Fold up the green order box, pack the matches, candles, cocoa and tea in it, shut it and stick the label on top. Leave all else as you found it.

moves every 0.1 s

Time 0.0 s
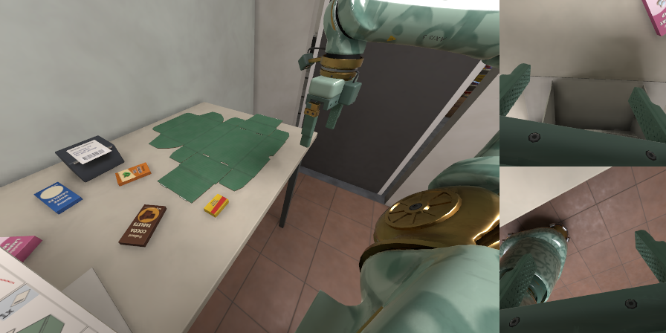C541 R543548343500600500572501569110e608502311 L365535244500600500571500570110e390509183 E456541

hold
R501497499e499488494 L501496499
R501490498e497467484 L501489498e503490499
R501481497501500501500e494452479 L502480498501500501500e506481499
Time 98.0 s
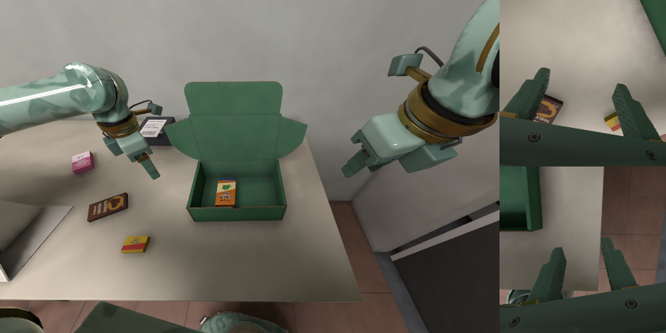C548 R551554305500596528597494523040e619506262 L431584330500600500568500426071e376531285 E512548

B490502526
B483503543
B478504557
B475505564
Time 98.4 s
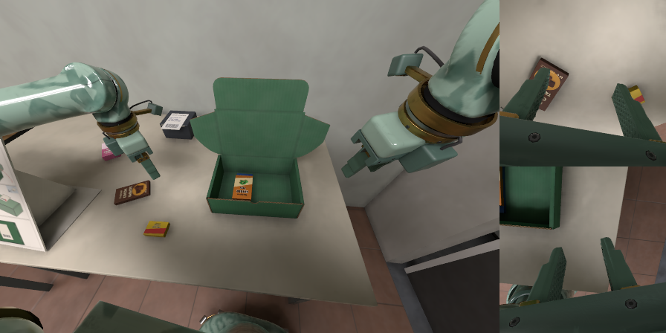C548 R551554305499596527597494524040e619506262 L431584331500600500568500426071e376531285 E512548

L500499499 B475505564
B478504557
B483503545
B489502529
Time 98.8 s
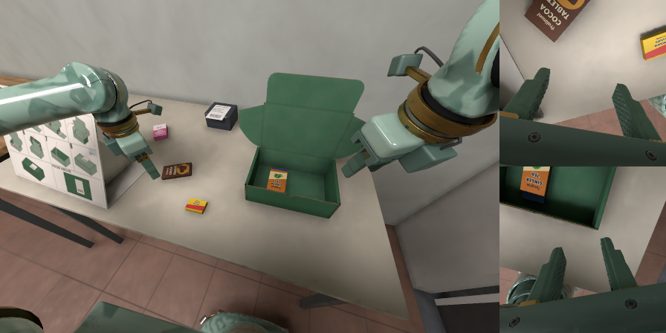C548 R551554305500596528597494523040e619506262 L431584331500600500568500426071e376531285 E512548

hold
hold
hold
hold
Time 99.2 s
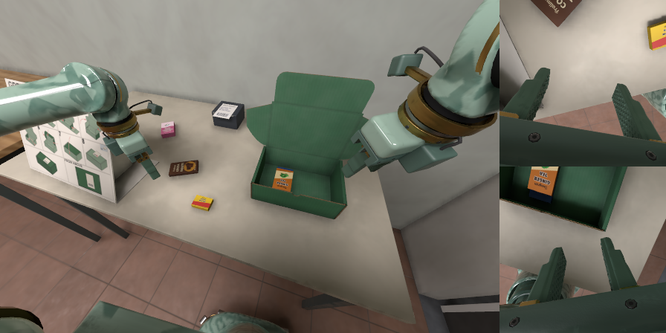C548 R551554305500596527597494523040e619506262 L431584331500600500568500426071e375531285 E512548

hold
R487504501499495500500 L504499510500505500500
R473510504499491499504 L508498522500510500504
R461515507498487499500 L510499527500514500500
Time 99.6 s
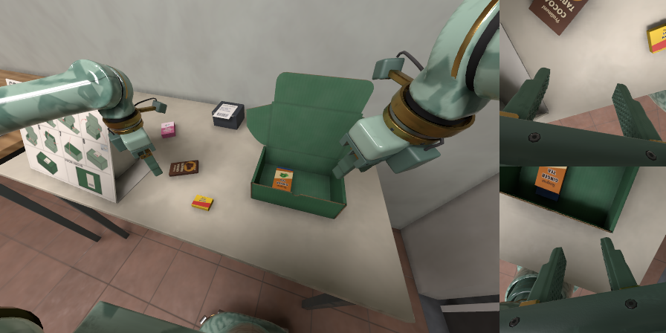C548 R546556306498596526595493530044e615506267 L432583335500600500562500422072e378531289 E512548

R455517508498484500504 L509501525500516500507
R451517507498482500500 L509502524501517500500
R452517508499482500504 L509505523501516500503
R451518508499482501500 L509509522501516500500
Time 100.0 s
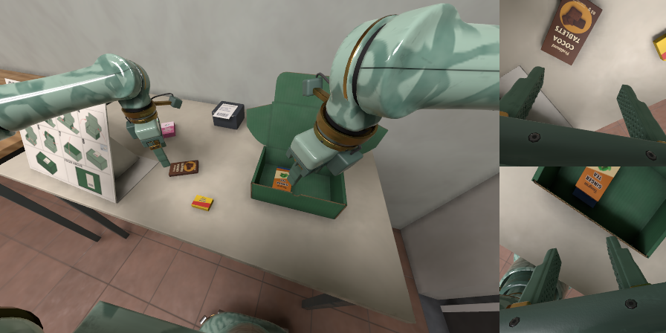C548 R526564309493597522585494552052e601510281 L436585346500600500542500409082e385532296 E512548

R452518507499482501503e464523527 L509514521501516500500
R451518507499482501500e461524525 L509523520501516500500
R451519508499483500504e461523521 L508529517500514500500
R452519508499483500500e459524518 L504520510500509500500
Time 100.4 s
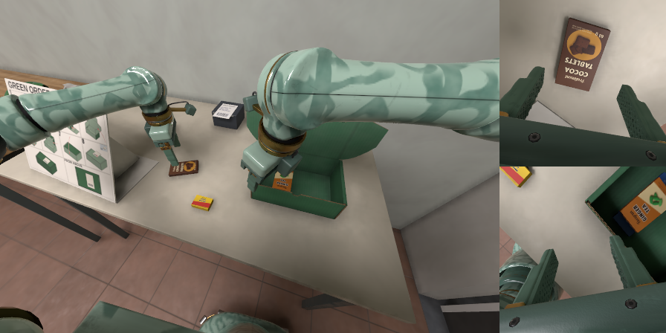C548 R505572312488598518569495572059e584519291 L440594354500600499520499402082e391537302 E512548

R453520507499483501503 L501507503
R453521506499483501500
R453522507499484501500
R455524507499485501500
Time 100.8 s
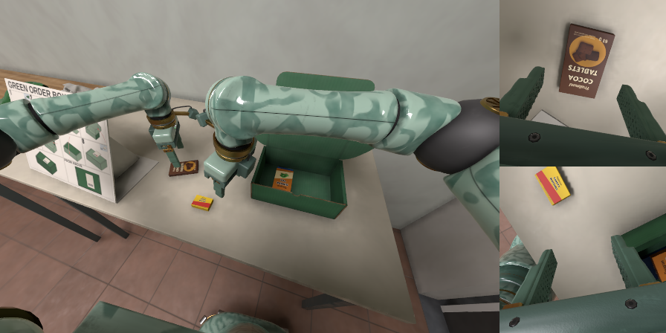C548 R485581315484598512549498587062e566529296 L440596355500600500517500401082e391538303 E512548

R457527507499485502500
R461532506499485502500
R467534505500486502500
R482523503500491501500
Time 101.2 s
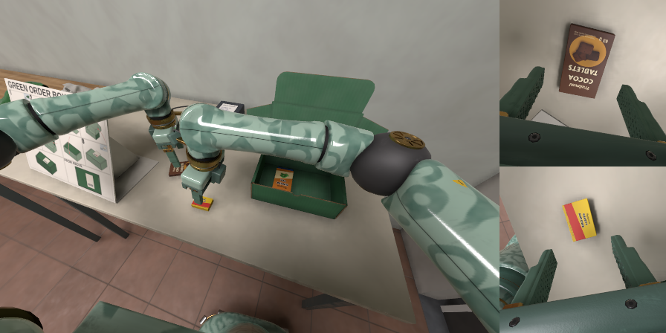C548 R469593317481598506530500596062e550541295 L440596355500600500517500402082e391538303 E512548

R494509501
hold
hold
R498511500 L500510499500500500503
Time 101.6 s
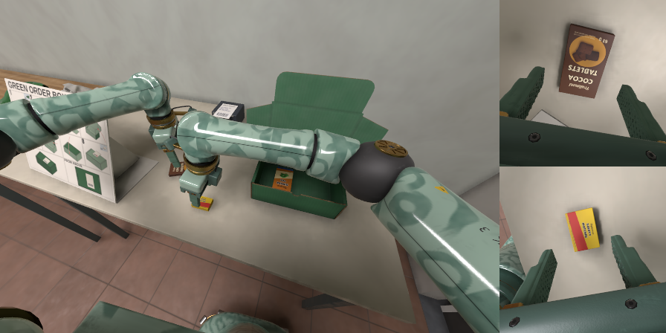C548 R467596318480598505526500596062e548543295 L440596355500600500517500402082e391538303 E512548

R497522501 L500522498
R496527501 L500528499500499500500
R496526502 L500526499
R496521501 L500521499
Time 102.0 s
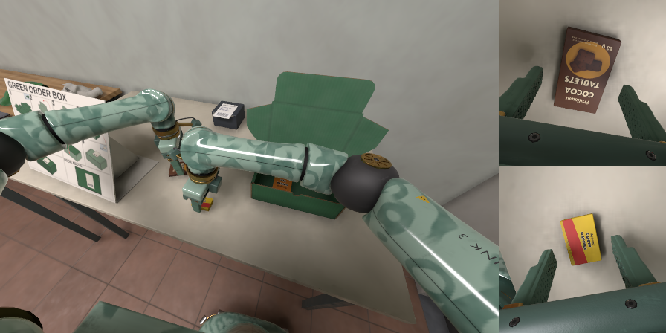C548 R466606318480598505527501596062e546550293 L440606355500600500518500402085e392542303 E512548

R496516500 L500516499
R498509500 L500508499
hold
L500499500
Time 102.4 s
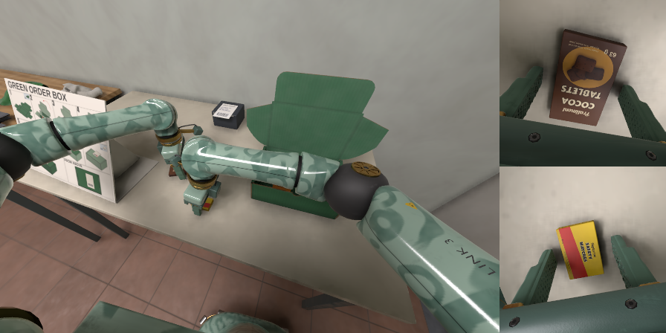C548 R465611319480598505527500596062e545553292 L440610355500600500518500402085e392544302 E512548

R500499499500500500473 L500499500501500500472
hold
hold
hold
R500498499 L500498499
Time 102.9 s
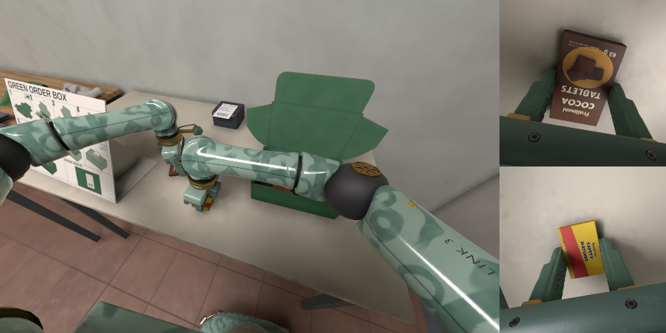C548 R465610319480598505527500596037e545553292 L440610355500600501518501402058e392544302 E512548

R500491499501500500496 L500492499
R500483500 L500484500
R501477500 L500476500
R501475499 L500474499
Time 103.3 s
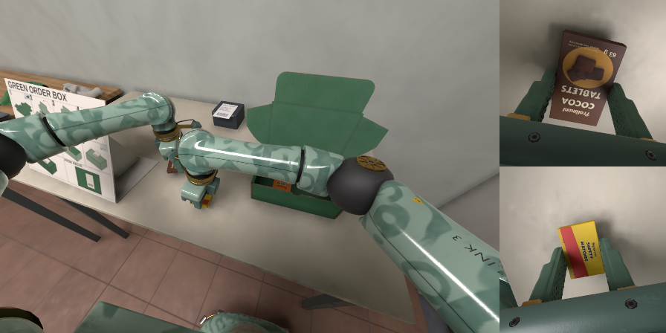C548 R465605319480598506527500596037e545549293 L440605355500600501518501402058e391542302 E512548

R500483499 L500482499
R500494499
R500499500
hold
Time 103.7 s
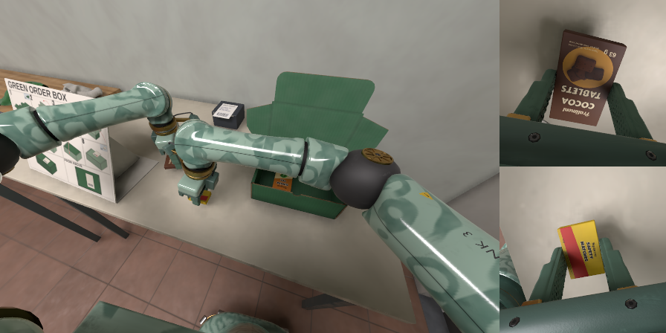C548 R465600318480598506527500596037e546546294 L440600355500600501518501402058e391540302 E512548

R502498500500501500505
R511491501499506500500
R521484503499512499500
R526480504499517499500
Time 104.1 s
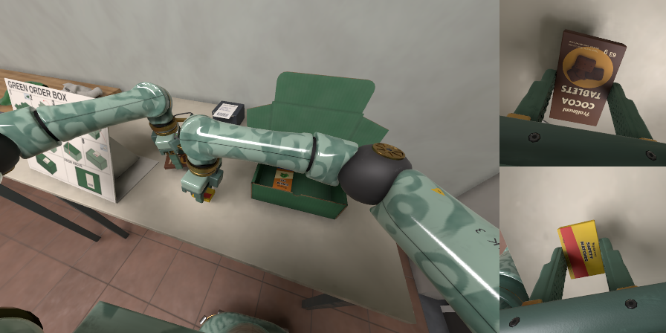C548 R469597319481598507535500594037e550544295 L440600355500600500518500402058e391540302 E512548

R526480504500519499500
R526481504500519499500
R526481504500519500500
R526481503500519500500
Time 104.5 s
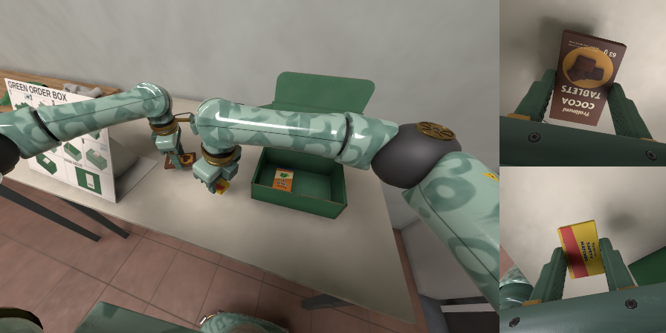C548 R480589321484598512560500580037e560536296 L440600355500600500518500402058e391540302 E512548

R526481503500519500500
R527481504500519500500
R528481504500519500500
R530482504500519500500
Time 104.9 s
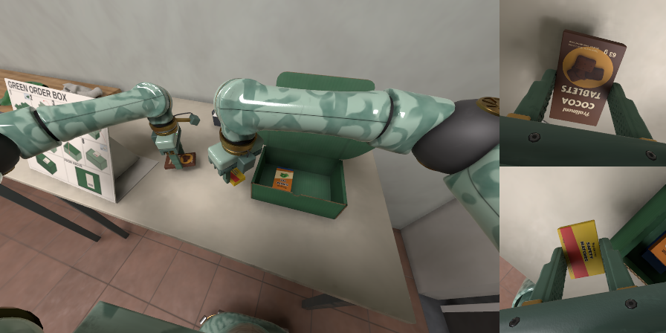C548 R492581323487598516580500560037e569527295 L440600355500600500518500402058e391540302 E512548

R532484504500519500500
R534486504499519500500
R536487505499519499500
R538490505499519499500e525489491
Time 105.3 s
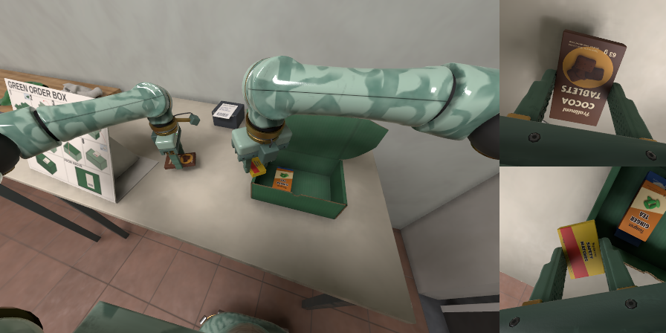C548 R506575326493598519594500535037e580519292 L440600355500600500518500402058e391540302 E512548

R541495505500519499500
R545500507500520500500
R548504507500519500500
R550510507500519499500
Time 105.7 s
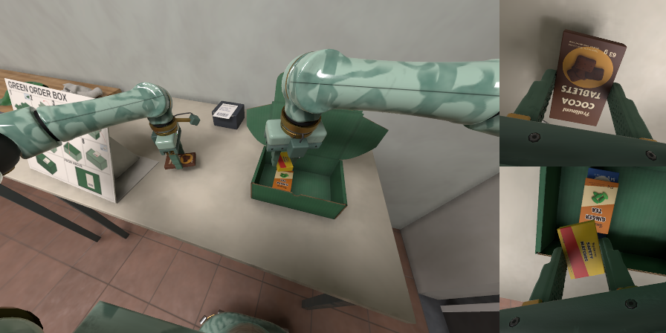C548 R525575329498598520600501507037e593517287 L440601355500600500518501402058e391540302 E512548

R550515507500519499500
R547521507500519499500
R542527506500518499500
R527537504501513500500
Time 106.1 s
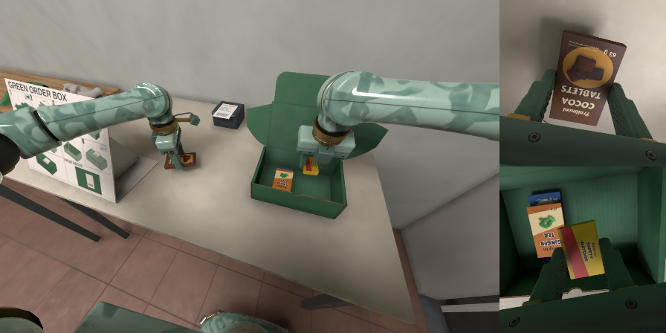C548 R545584332504598520598500480037e603521282 L440601355500600500518501402058e391540302 E512548

R512546502501508500500
R503548500
R499543499
R500533499
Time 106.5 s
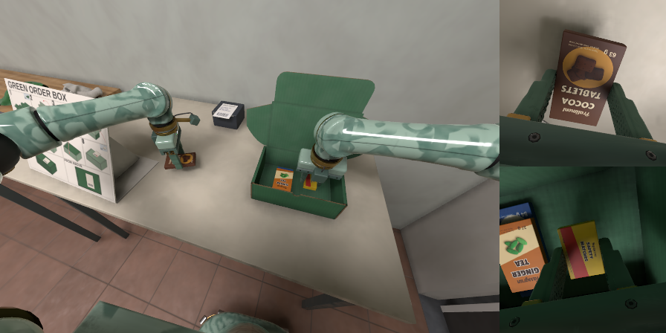C548 R548603333506598520596500473037e604532283 L440601355500600500518501402058e391540302 E512548

R500523500500500500513
R500511500
hold
hold
hold
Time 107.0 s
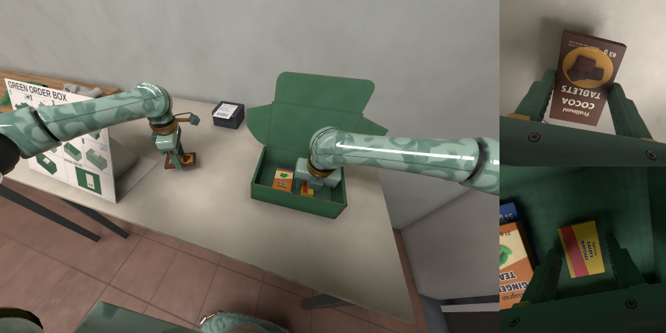C548 R548609333506598520596500473050e604536283 L440600355500600501518501402058e391540302 E512548

hold
R500484499 L514494497500495500496
R499467499 L529488494500490499500
R500453499 L542483491500486499500e519487515
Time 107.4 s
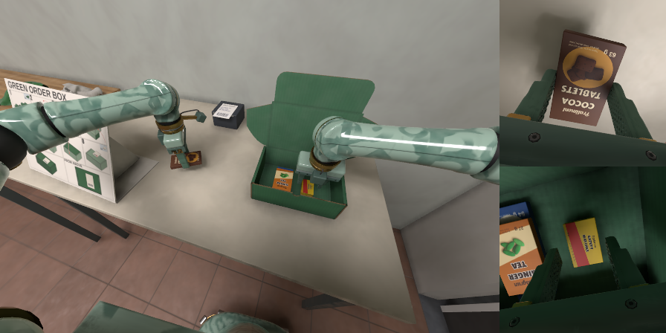C548 R548601333506598520596500473050e604532283 L448598353500600501528500404057e393539304 E512548

R501448499500498500500 L548481489500483499505
R503451498499491499500 L550479489499482499500
R506457496497485499500 L549479489499482499500
R509462496497482499500 L549478489500481499500
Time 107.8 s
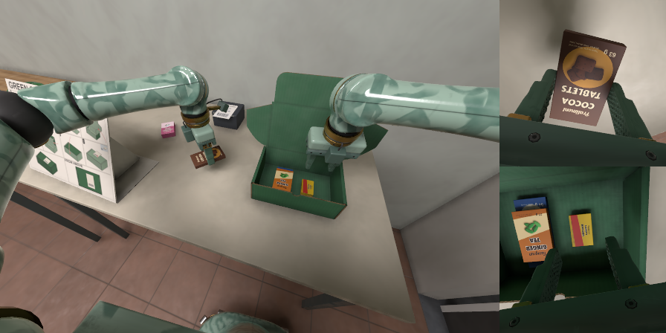C548 R550581332504598518599498488050e606521280 L469589349501600500552500415057e405533312 E512548

R512467495497481498497 L549478489500481499500
R513471495497481498500 L549479489499481500500
R514473496498481499497 L550481489499481500500
R515476497498481499500 L551484489500482500500
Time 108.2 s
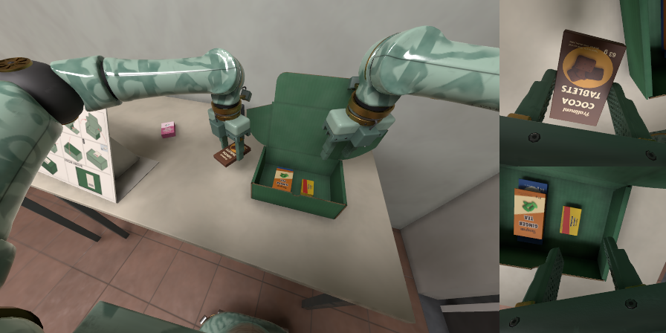C548 R555569330501599516599496516046e610517276 L490581345500600500574500433057e421524318 E512548

R515477498497481499500 L552487488500482499500
R515479499497481499500 L553492489500482499500
R515481499498481498500 L553498489500483500500
R515482500498481498497 L553505490500484500500
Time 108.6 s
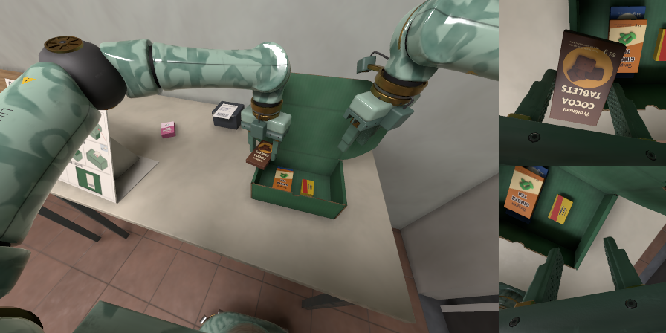C548 R562560330500599512590495543043e613515272 L512579341500600500589500453057e441519320 E512548

R515484501498481499500 L550512490500484500500
R515485503498481499500 L540525492500485499500
R516487503497481498500 L528537495500488499500
R515488504497481498500 L514542498500493499500
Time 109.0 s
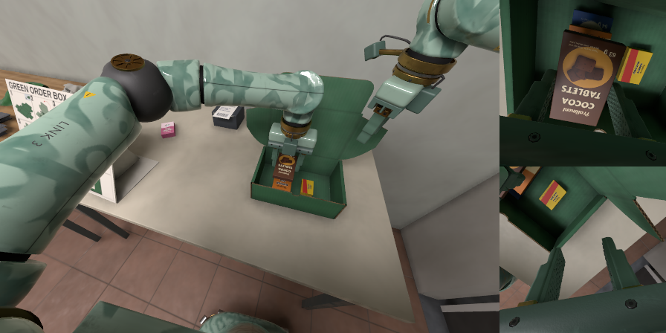C548 R568554332499600507574496567043e614515271 L528591339500600500596500472057e459523319 E512548

R515489505498481498497 L504540499
R516490507498481498500 L500533499
R516492508497481498500 L499523500500500500514
R517494510497481499500 L498512500
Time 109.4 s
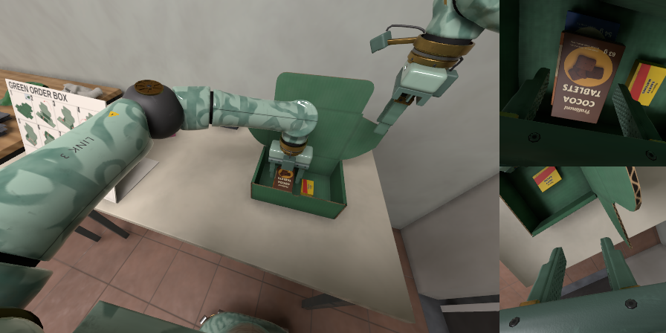C548 R575551335499600503552498585040e613515273 L528604339500600500596500473071e461532319 E512548

R519494514498481499500
R521496519498481499500
R522498522498482499500 L500499500
R514499515499489499500
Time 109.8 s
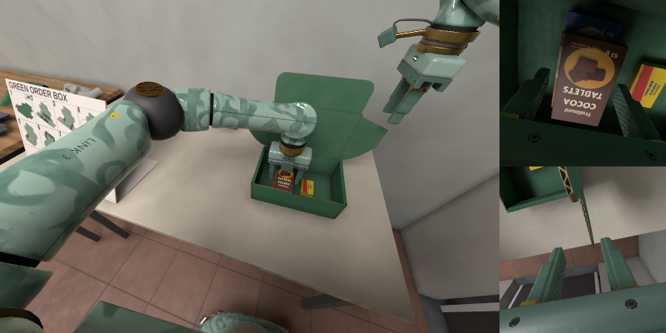C548 R584549343499600499528502596040e608516277 L528604339500600500596500473071e461533319 E512548

R505500505
hold
R499499499501500500500
hold
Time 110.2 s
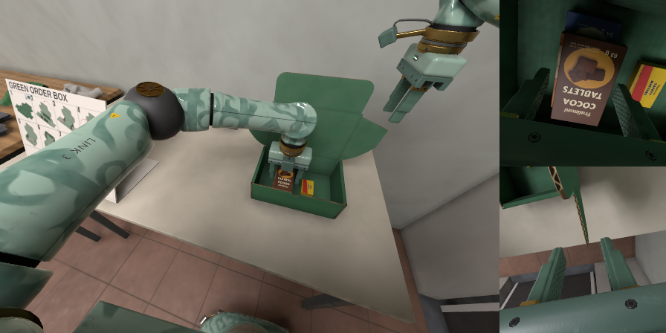C548 R584549343500600499527501596040e607517278 L528604339500600500596500473071e461533319 E512548

hold
hold
L499499499
hold
L499499500
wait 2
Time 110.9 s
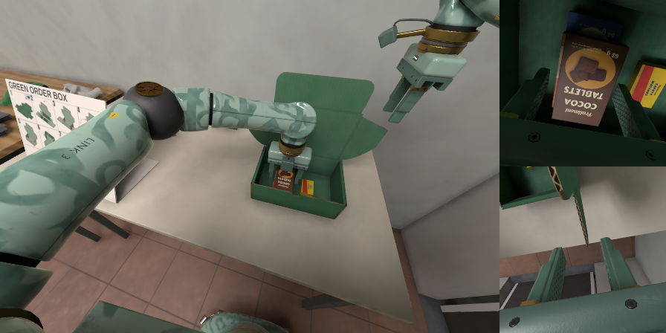C548 R584549343500600499527501596040e607517278 L528604339500600500596500473071e461533319 E512548

hold
L500484499
L500466499
R500499499 L499453499500504498500
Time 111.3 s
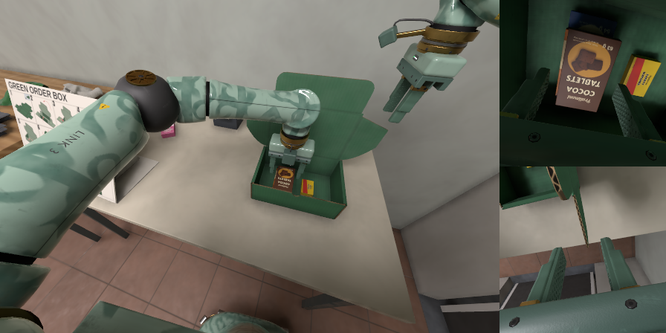C548 R584549343500600499527501596040e607517278 L528595339500600500596500472071e460529319 E512548

L498450499500509496500
L495451500501513493500
L493456501502516492494
L490462502503517492500
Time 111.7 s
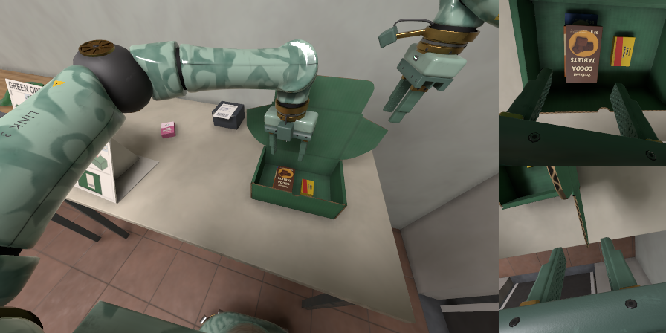C548 R585549344500600499527501596040e608517278 L526575339510599501588491453065e452520319 E512548

L488465503504517492495
L486467505505517491500
L484468506505517491497
L481469507505517492500
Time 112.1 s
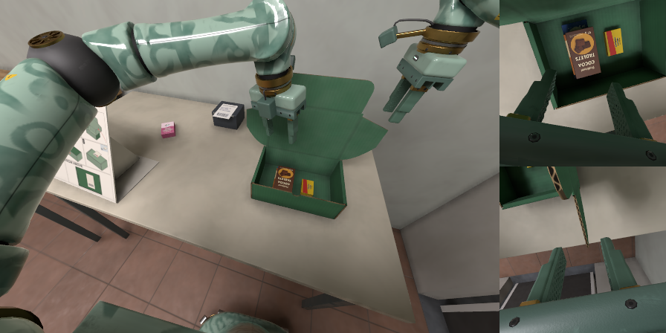C548 R585549344500600499527501596040e607517278 L520561341524597504572485432058e440517320 E512548

L479469509505517493496
L478471510505517493500
L477473512505517492497
L476475513504518492500
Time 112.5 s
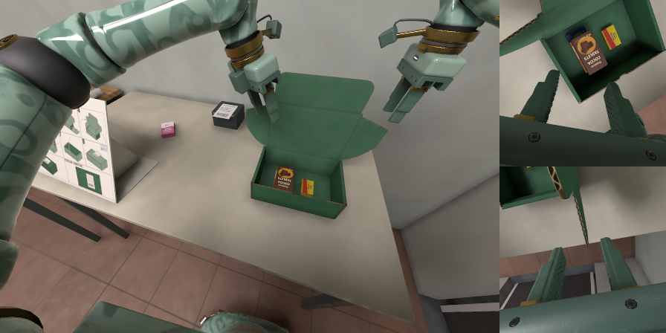C548 R585549344500600499527501596040e607517278 L510549346536593503550484415051e428518318 E512548

L475478515504518493496
L476481516505517493500
L476485517505517493496
L477491519504518493500
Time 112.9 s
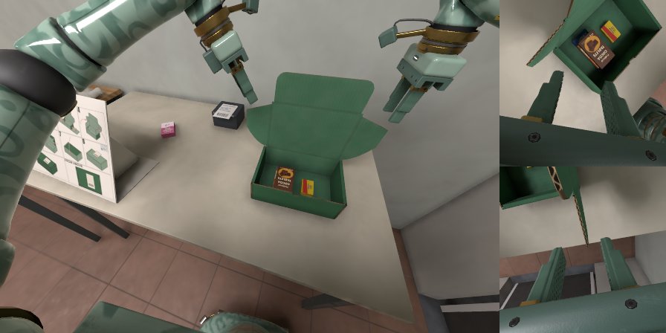C548 R585549344500600499527501596040e607517278 L500542353546589499524486404043e420521317 E512548

L479497521503518492497
L482504523504517492500
L484510524504517492500
L488517523504517492500
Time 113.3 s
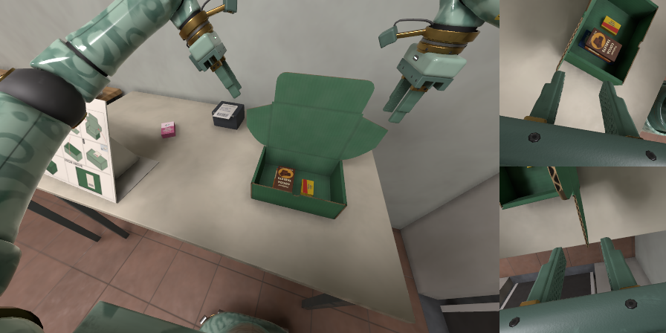C548 R585549344500600499527501596040e608517278 L492544363555583489497489401040e420527318 E512548

L492523522505517491500
L499529518506517491500
L505530513506515491500
L506520506504509495500
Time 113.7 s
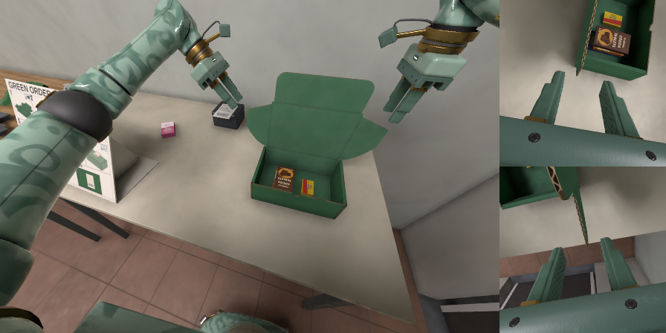C548 R585549343500600499527501596040e607517278 L492556370562577482474498404040e425536319 E512548

L503507501502503498500
hold
hold
R500515499e504514501 L509511496500498500500
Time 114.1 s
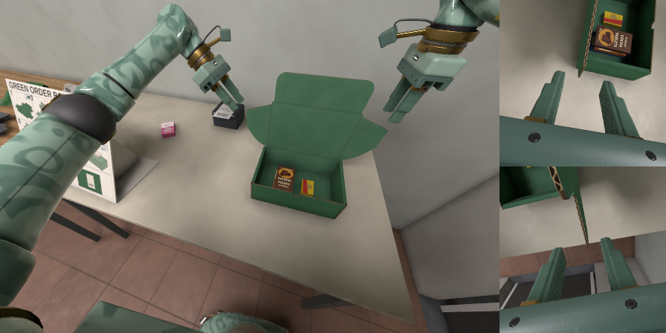C548 R585550344500600500527500596040e608517278 L493557370562576482473500404040e426538320 E512548

R501531499500501500500 L519523492500497500500
R502539499 L525529490500497500500
R501534498500501500460 L523524490500497500460
R500521498 L514515493
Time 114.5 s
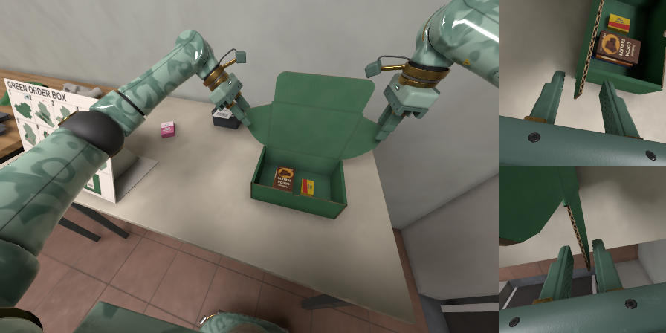C548 R585565343500600499529501596008e611526277 L502568366562577484477499403040e426545319 E512548

R500507499 L504505497
L500500499
hold
hold
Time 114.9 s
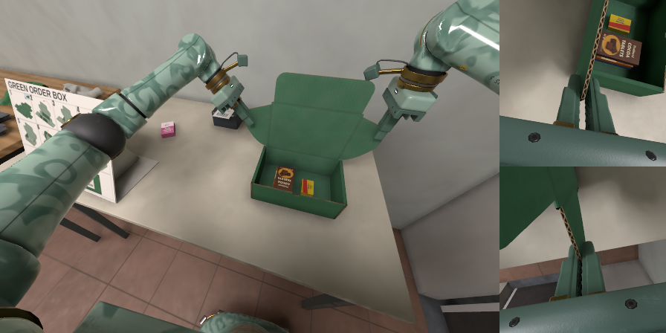C548 R585565343500600500529500596002e611528277 L503569366563576485477499403002e426546319 E512548

hold
hold
R499501498500501500500 L500499499500498500500
R497501494500510500500 L499499495501491500500e483501496
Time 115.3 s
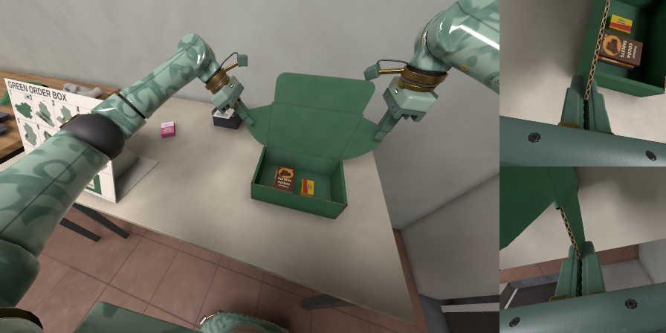C548 R585565343500600500531500595002e611528277 L503569366563577487480500402002e426546318 E512548

R495501489500520500500 L499499491501483500500
R493501488500524500500 L499499489500480500500
R493501490499523500500 L500499489500480500500
R493501491499521500500 L501499490499480500500
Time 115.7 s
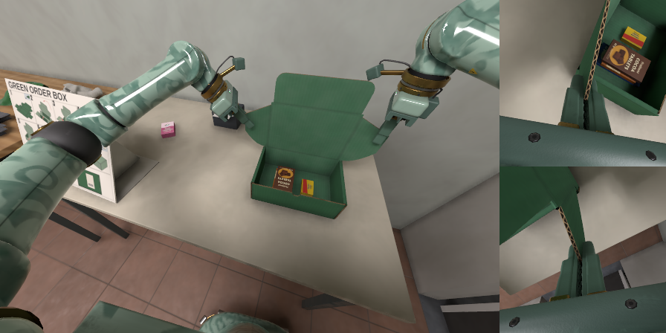C548 R583565339500600501559499580002e614525274 L502569361564577506509501400002e415548315 E512548

R493501491499520500500 L502499490499480500500
R492501492499521500500 L503498490500480500500
R491501492500521500500 L503499489500481500500
R490501492500521500500 L504499489501481499500
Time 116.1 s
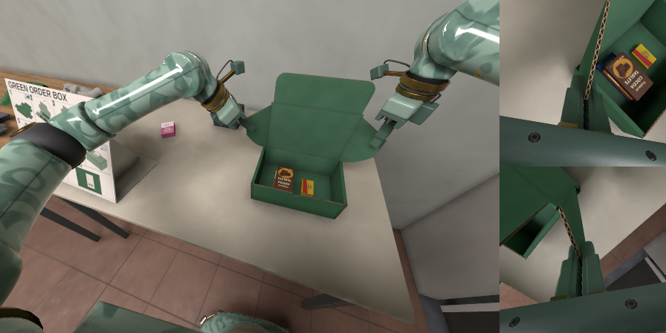C548 R580565335500600502581499559002e616522272 L503569357560576525538501408002e409547313 E512548

R491502493500520500500 L504499490501481499500
R490502493501520500500 L505500490501481499500
R489502493502520500500 L506500490502481498500
R489503493502520500500 L507501490502481498500
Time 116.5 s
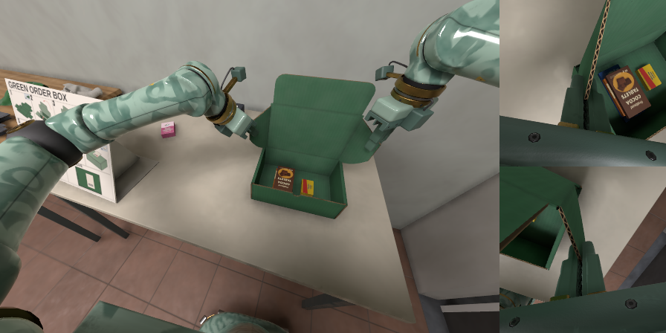C548 R576566333501600505594497533002e617520270 L505569353551574545564503423002e408546313 E512548

R489503493503520500500 L507501490503481498500
R489504494504520500500 L507502490503482497500
R489504494505520501500 L508503490504482496500
R489505495505519501500 L508503491504482496500
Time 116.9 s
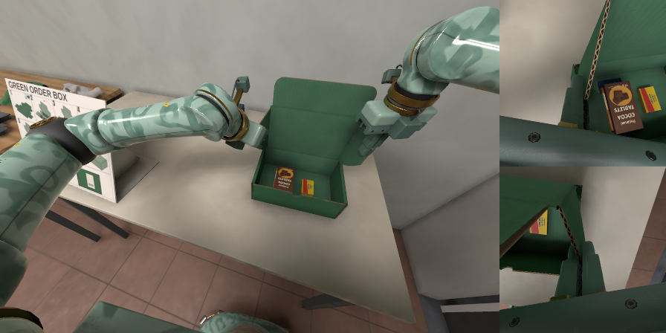C548 R571567330503599512600496505002e618518269 L507570349538568562583504445002e415546315 E512548

R490505495505519501500e501500499 L508503491504483496500
R490506495506517501500 L508504491505484496500
R490507495507516501500 L507505492505485495500
R490507495508515501500 L507505492506486494500
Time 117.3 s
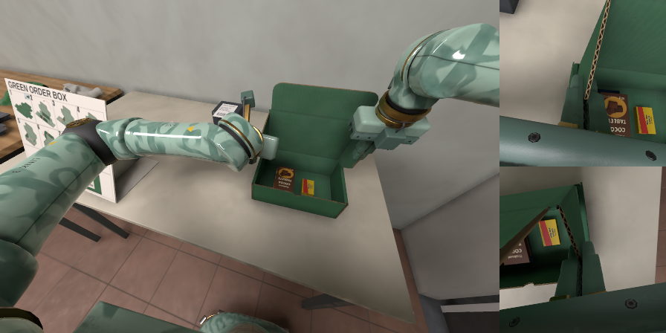C548 R567569328506597522598498480002e618517268 L510572346525560576594502467002e425549318 E512548

R491508495509515501500 L506506492507487494500
R493511493512512500500 L505509491510490493500
R494514491515508498500 L503511491513493493500
R496515490515504497500 L500512492514497494500
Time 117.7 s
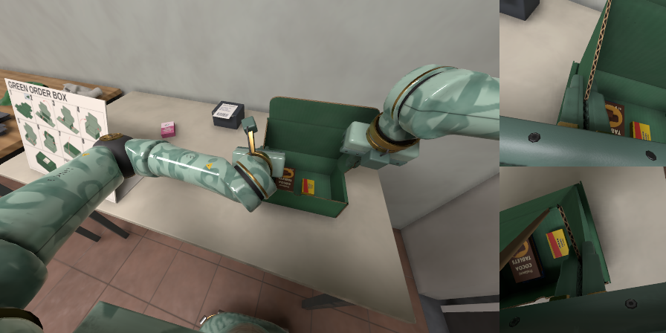C548 R564573325511591540594503466003e620518266 L511576342519543588598497480003e433557317 E512548

R498514491512500496500 L499511494512501496500e497510496
R499513492511499495500 L498510495512502497500e495505497
R499511493510499495500 L498509495511502497500
R500508496506499497500 L499506496
